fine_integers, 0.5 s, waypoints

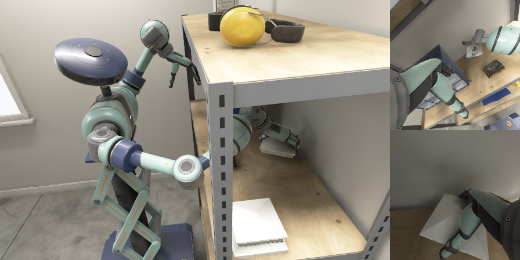R 745 -193 1144, 20 35 -92, 87 -50 0, 96, tips 15 -28 114, 21 120 114, 4 116 119, -12 123 110. L 384 -31 1382, 0 0 -100, -100 0 0, 96, tips 15 12 123, 21 -106 124, 4 -106 125, -13 -107 122. Camera 370 -977 1721, 4 86 -51, 99 -9 -8
74524,-19328,114374,-25055,-14441,-5242,9600,1546,-2776,11395,2119,12034,11380,375,11610,11859,-1248,12330,11026,38361,-3109,138203,-22227,22184,21,9600,1504,1201,12308,2109,-10565,12424,399,-10619,12530,-1253,-10690,12154

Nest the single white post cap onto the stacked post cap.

71030,-28337,120153,-27003,-11410,-5662,9600,1546,-1576,11995,2116,11086,11821,394,10853,12083,-1253,12130,11139,38340,-3133,138198,-22223,22185,8,9600,1504,1201,12308,2110,-10565,12424,399,-10618,12530,-1253,-10690,12154
